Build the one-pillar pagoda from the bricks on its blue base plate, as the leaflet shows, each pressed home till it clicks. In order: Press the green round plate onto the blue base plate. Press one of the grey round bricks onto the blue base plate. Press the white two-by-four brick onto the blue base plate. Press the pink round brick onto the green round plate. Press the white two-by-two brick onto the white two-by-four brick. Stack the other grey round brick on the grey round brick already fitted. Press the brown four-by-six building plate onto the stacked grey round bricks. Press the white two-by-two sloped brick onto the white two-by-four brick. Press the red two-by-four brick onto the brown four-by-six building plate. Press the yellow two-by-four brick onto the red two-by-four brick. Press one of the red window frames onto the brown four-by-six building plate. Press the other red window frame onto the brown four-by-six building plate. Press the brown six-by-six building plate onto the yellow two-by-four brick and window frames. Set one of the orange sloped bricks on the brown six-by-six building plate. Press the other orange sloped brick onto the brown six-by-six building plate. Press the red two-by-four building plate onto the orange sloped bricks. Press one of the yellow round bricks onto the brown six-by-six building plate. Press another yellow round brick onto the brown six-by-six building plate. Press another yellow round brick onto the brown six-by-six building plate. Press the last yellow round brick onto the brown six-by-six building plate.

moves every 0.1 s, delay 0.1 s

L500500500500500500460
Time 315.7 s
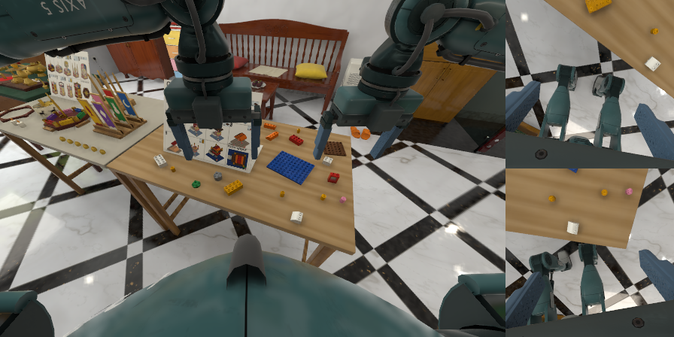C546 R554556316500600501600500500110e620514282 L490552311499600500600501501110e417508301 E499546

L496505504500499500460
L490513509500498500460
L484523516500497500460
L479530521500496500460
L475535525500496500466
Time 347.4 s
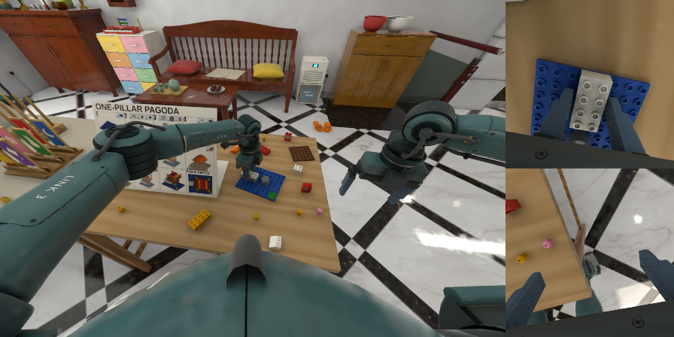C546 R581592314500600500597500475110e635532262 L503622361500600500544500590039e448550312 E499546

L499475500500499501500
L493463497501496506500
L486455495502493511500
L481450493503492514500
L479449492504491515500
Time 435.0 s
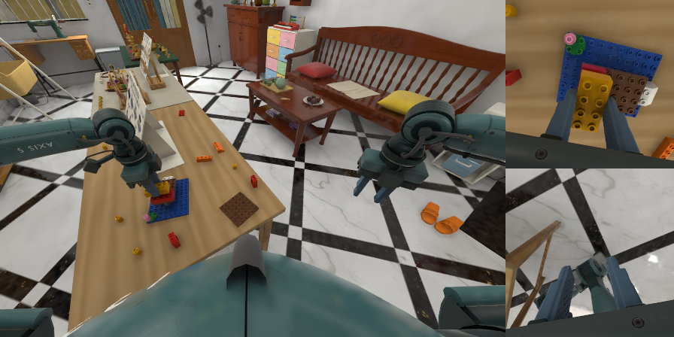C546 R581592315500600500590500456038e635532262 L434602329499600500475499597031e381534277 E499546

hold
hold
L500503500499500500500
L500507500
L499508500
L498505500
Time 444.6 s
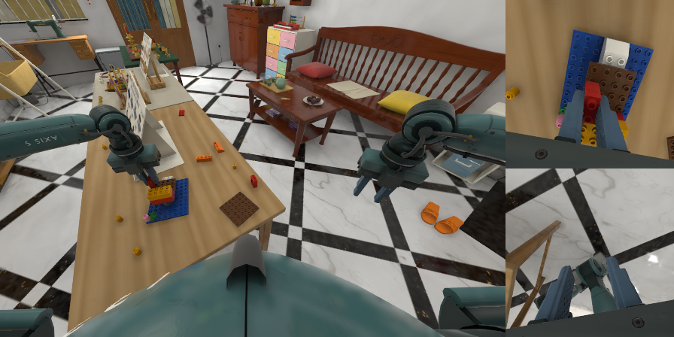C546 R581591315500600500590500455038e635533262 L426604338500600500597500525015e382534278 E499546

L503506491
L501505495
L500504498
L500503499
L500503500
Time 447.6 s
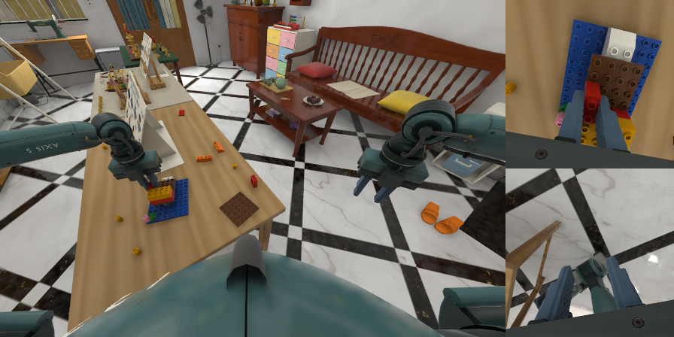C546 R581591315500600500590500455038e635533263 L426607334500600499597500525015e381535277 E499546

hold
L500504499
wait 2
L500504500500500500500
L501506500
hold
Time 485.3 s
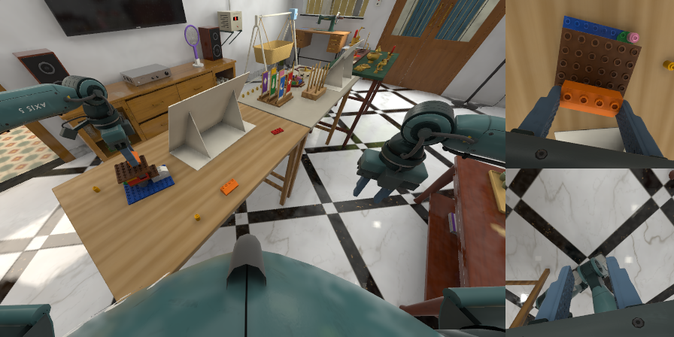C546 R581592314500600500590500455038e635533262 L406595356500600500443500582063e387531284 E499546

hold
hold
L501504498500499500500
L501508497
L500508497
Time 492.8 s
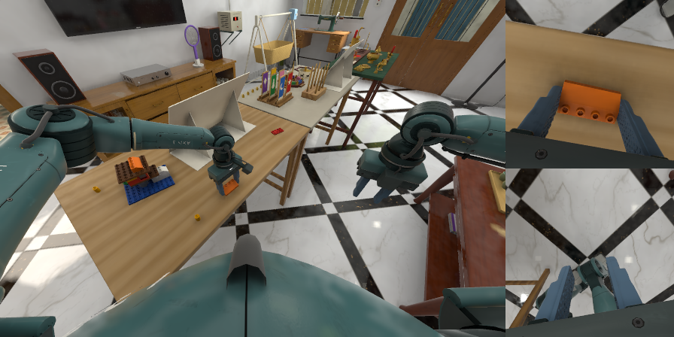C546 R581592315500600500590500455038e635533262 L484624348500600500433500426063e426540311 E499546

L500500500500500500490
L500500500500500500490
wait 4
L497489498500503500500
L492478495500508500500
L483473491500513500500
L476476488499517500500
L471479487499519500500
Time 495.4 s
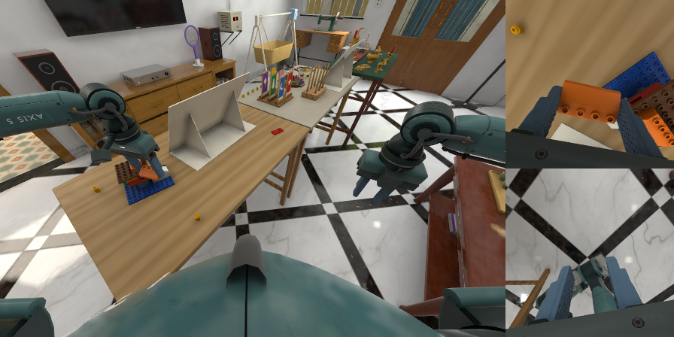C546 R581592315500600500590500455038e635533262 L428592338501600499405501532063e383527278 E499546

L463491509500520501500e495498491
L463493511500520501500e497498494
L464497513500520500500
L465501514500519500500
L468509514500519500500
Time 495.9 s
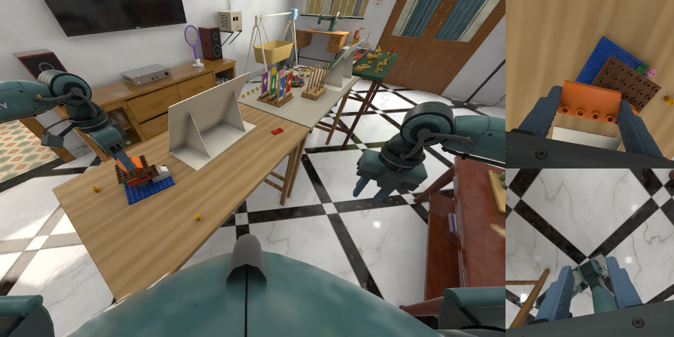C546 R581592314500600500590500455038e635533263 L409587343501600500422501562063e380526274 E499546

L473516514501518501500
L482521510501514501500
L491520505501509500500
L497513502
hold
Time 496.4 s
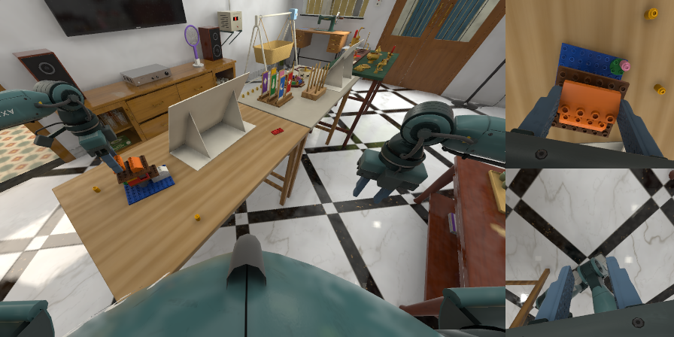C546 R581592315500600500590500456038e635533262 L397596348501600500442501581063e381530276 E499546

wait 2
L500500500
hold
L504503503499501500500
L507506505
L507506505
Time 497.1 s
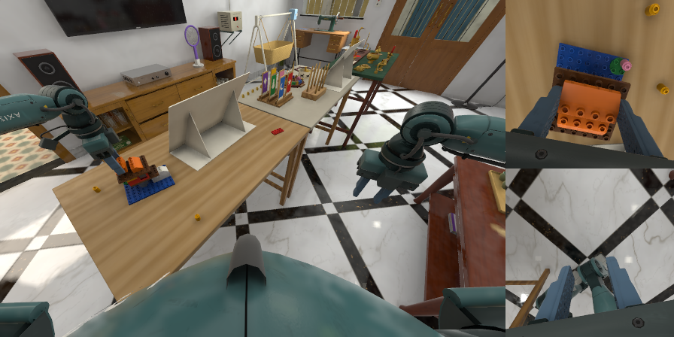C546 R581592315500600500590500455038e635533262 L398598350501600499443502582063e382530278 E499546

L504504503
L502503501
L500503500
L500503499
L500503499
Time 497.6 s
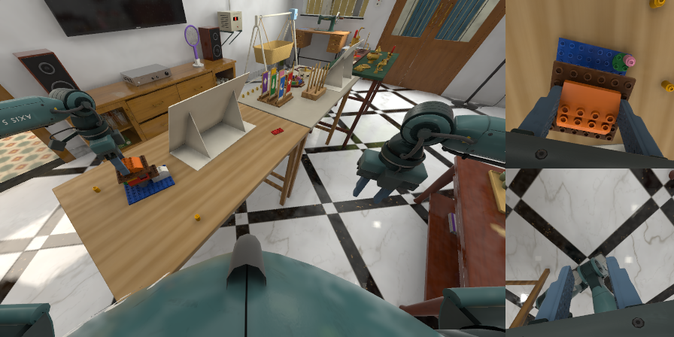C546 R581592315500600500590500456038e635533262 L399599350501600499443501582063e383531279 E499546

L500505500
L500509500
L500512500
L500515500
L500515500
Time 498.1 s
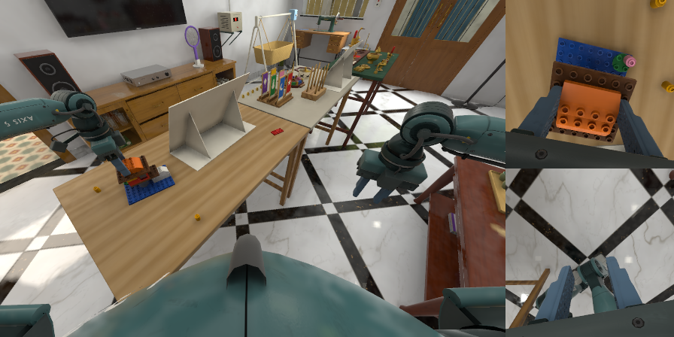C546 R581592315500600500590500456038e634533263 L399600351501600500443501582063e383531280 E499546

hold
L500508500
L500505500
L500501500
L500499500
L500498500
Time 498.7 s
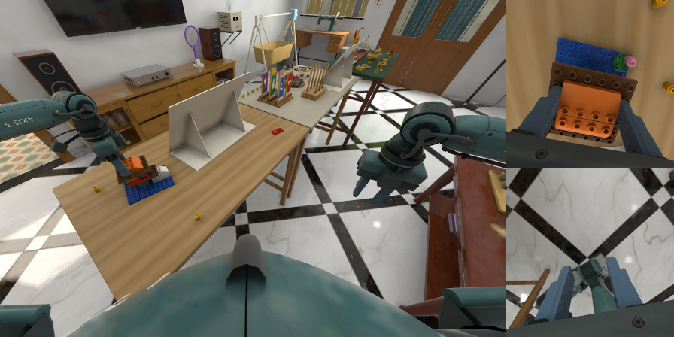C546 R581592315500600500590500456038e635533263 L399600351501600500443501582063e383532279 E499546

hold
hold
hold
L500500500
L500502500500500500510
L500502500500500500508
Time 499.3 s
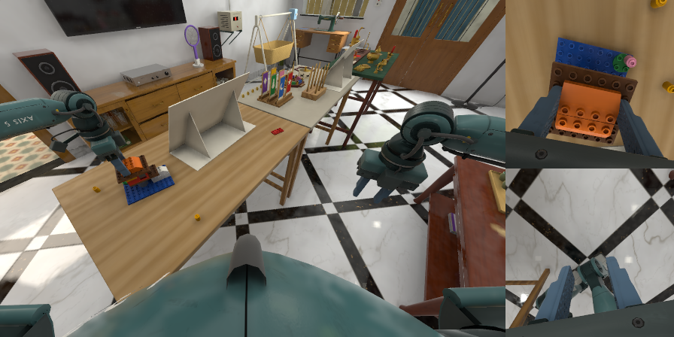C546 R581592315500600500590500455038e635533262 L399600350501600499443501582063e383532279 E499546

hold
hold
L500498499
L500487499
L502475499500499500483
L512467494500497501500
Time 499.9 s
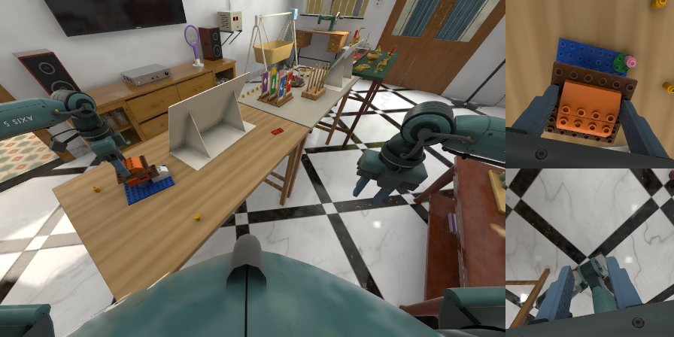C546 R581592314500600500590500456038e635533262 L399599350501600499443502582071e383531279 E499546

L524468487500494501500e497486492
L537483480500492500500e497490493
L545501476500491500500e498497496
L548515474499491500500e500500500
L547520475500491500500
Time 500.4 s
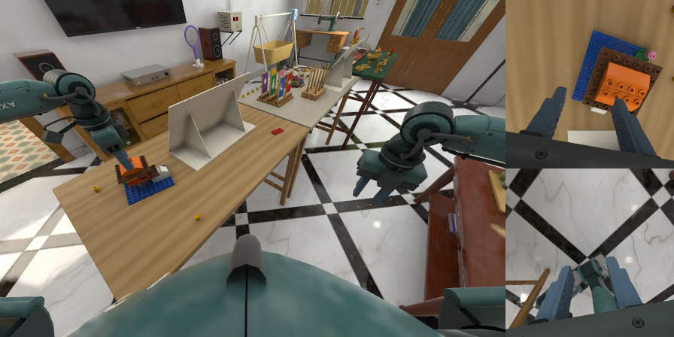C546 R581592315500600500590500455038e635533263 L413588343500600500434500575054e381526276 E499546

L542521477500492500500
L535520480500493500500
L527516485500495499500
L520512490
L511506495
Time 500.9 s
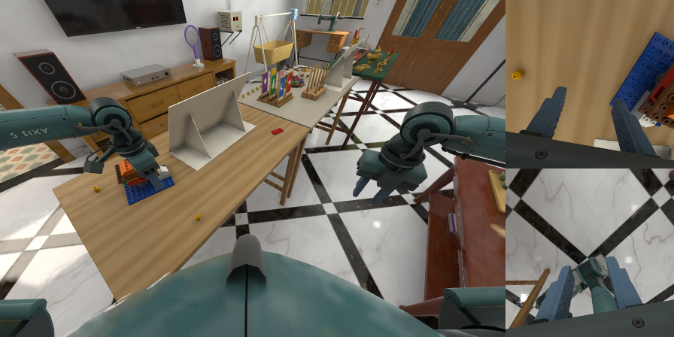C546 R581592315500600500590500456038e635533263 L434599331500600500425500566054e383528279 E499546

hold
hold
L500500500
B501500499
B507496489
B519489472
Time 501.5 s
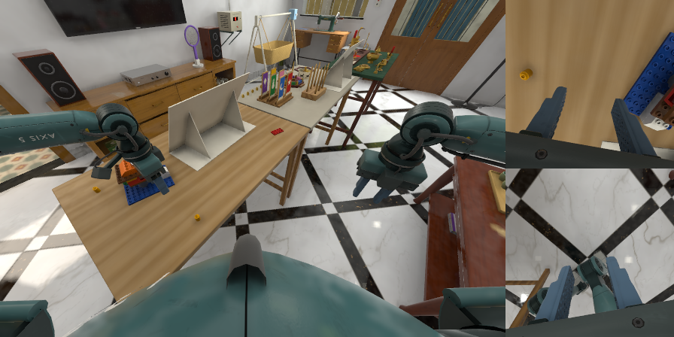C546 R581592315500600500590500456038e635533263 L436600330500600500425500566054e383529279 E499546

B532480454
L502501502499500501500 B541474442
B543472438
B540474442
B532480453
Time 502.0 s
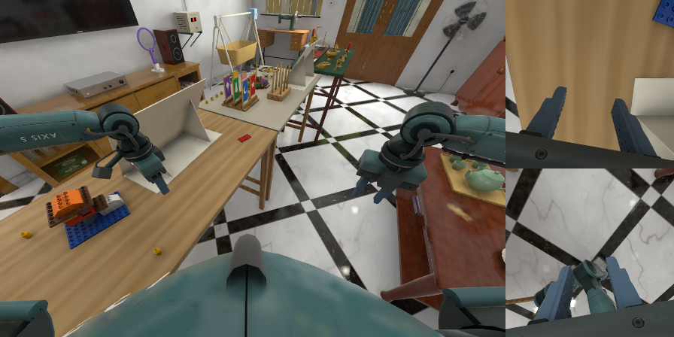C546 R581592314500600500590500455038e633533263 L436600330500600499425500566054e381528275 E499546

B520488470
B510496486
L498499498 B512500485
B526500470
B542498451
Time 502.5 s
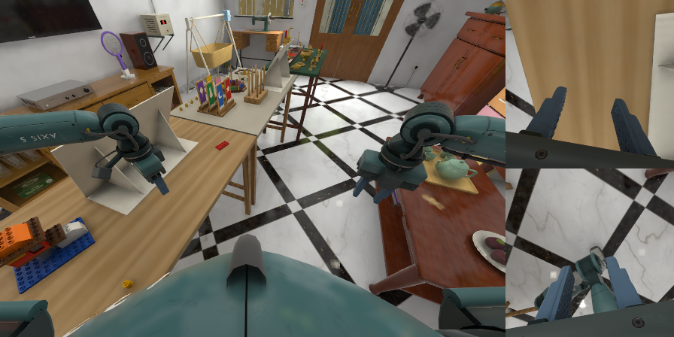C546 R581592315501600501590500456038e635533263 L436600330500600500425500566054e384529281 E499546

B552496440
B554496438
B549497444
B536498458
B519499477
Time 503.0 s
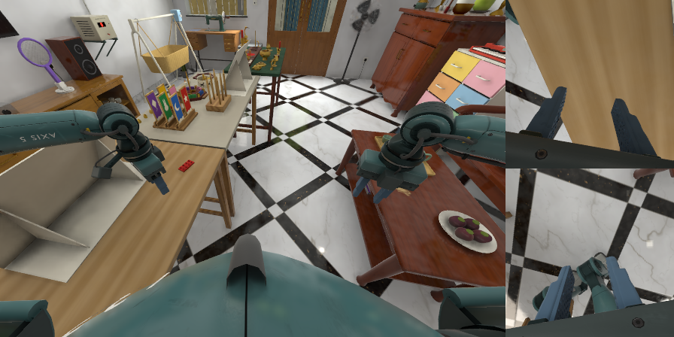C546 R581592314500600500590500455038e634533262 L436600330499600499425500566054e383528275 E499546

hold
hold
hold
hold
hold
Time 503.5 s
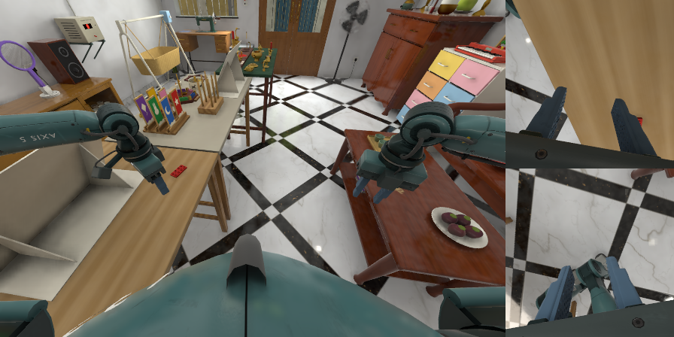C546 R581592315500600500590500455038e635533263 L436600330500600499425500566054e384528280 E499546

hold
L499502511500498500500
L497505524500496500500
L496507536500494500500
L495509543500492500500
L494510548500491500500
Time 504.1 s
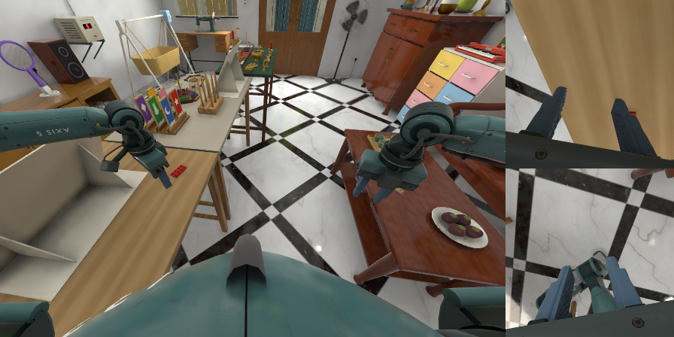C546 R581592315500600500590500456038e635533263 L435601339499600499421500562054e387529284 E499546

L494512551501491500500
L494513550501492500500
L494515548501492500500
L495515542501492500500
L496515535501493500500
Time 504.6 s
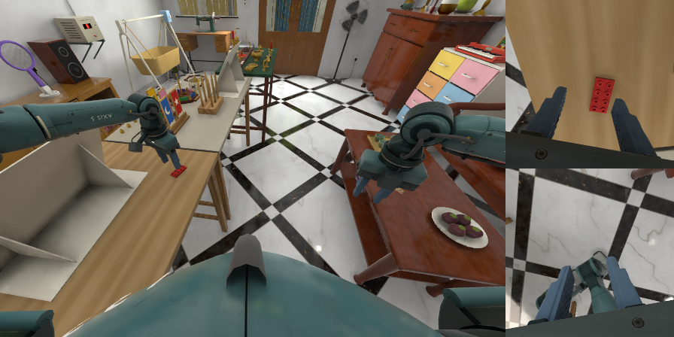C546 R581592315500600500590500456038e635533263 L432608364500600499413500549054e401535299 E499546

L497515524501496500500
L498514515
L498509508
hold
hold
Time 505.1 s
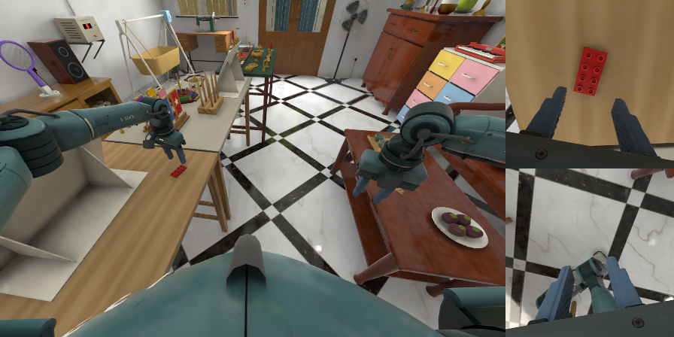C546 R581592315500600500590500456038e635533262 L431615375500600500410500543054e413541305 E499546

hold
hold
L499506493
L498513487500501500500
L497520486500502500500e490502495
L498521491500502500500e496505498
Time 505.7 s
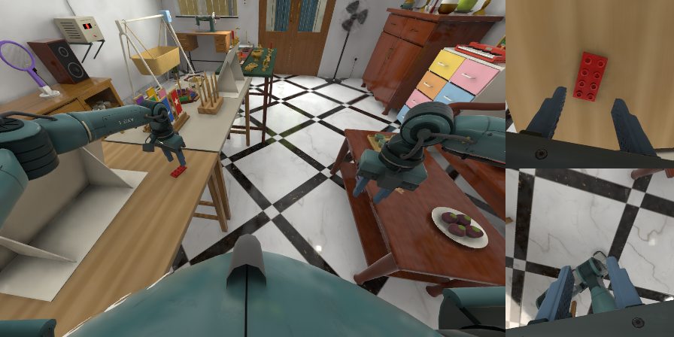C546 R581592315500600500590500456038e635533263 L430618372500600500410500544054e409542303 E499546

L499518495
L500514498
L500508500
hold
hold
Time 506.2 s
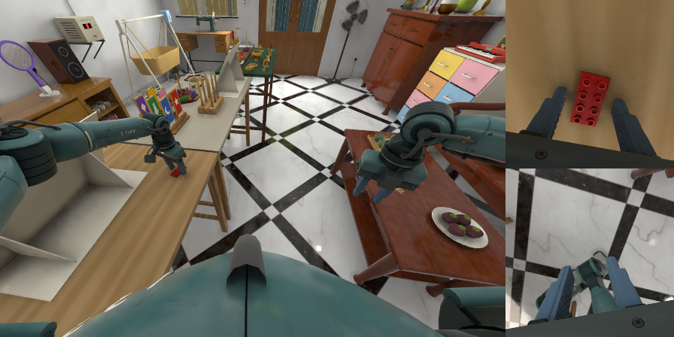C546 R581592315500600500590500455038e635533262 L430625370500600500411500545054e409544303 E499546

L500500500500500500460
L500500500500500500460
L500500500500500500460
L500500500500500500460
L500500500500500500466
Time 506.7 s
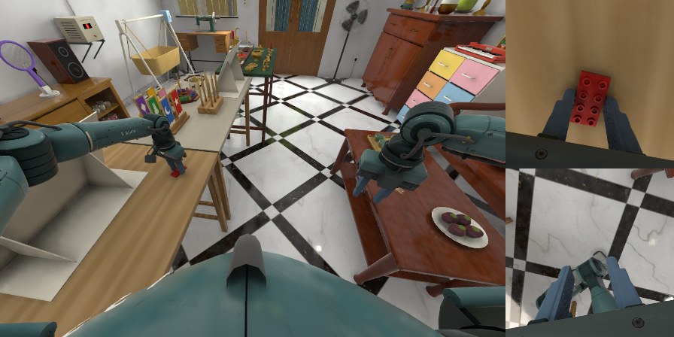C546 R581592315500600500590500455038e635533262 L430625370500600500411500545031e409544303 E499546

hold
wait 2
L501489497500504500500
L501479493500508500500
L502473488500513500500
L502475482500517500500
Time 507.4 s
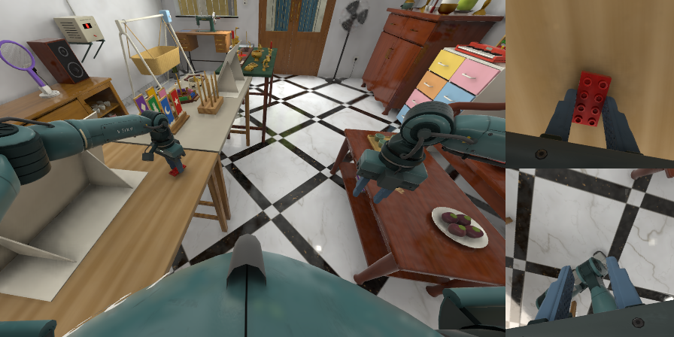C546 R581592314500600500590500456038e635533262 L430621369500600500413500550031e407542302 E499546

L503476480500519500500
L503477479499519500500
L503477478499519500500
L503477478499518500500
L503478478500518500500
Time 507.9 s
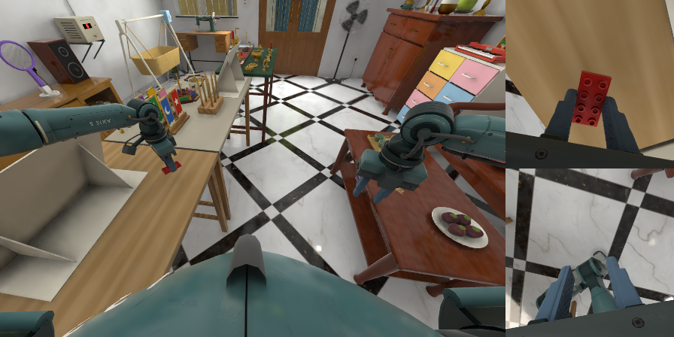C546 R581592315500600500590500456038e635533262 L431607358500600500437500577031e396533294 E499546

L503479479500518500500
L502481481500513500500
L502485485499507500500
L502492491499503500500
L501498497
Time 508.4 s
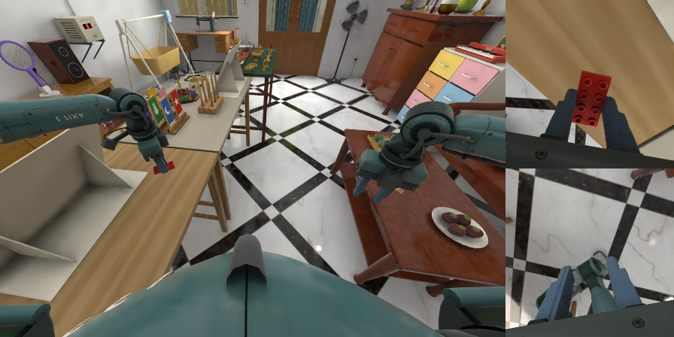C546 R581592315500600500590500456038e635533263 L432598349500600500455500589031e391529289 E499546

hold
hold
L500500500 B499500500
B494499498
B485499494
B475498488
